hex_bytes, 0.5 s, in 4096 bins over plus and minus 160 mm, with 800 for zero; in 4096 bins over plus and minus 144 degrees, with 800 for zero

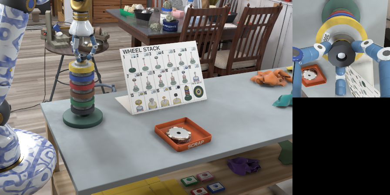R -229 450 1260, -1 100 0, 26 0 96, 35, tips 0 -26 146, 23 13 146, -22 11 146. Base. Camera 732, 3 44 90, 100 -6 0

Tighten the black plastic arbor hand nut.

7FC8018028017FDB54DB580080080080E80C80A7FD8107FF800800800
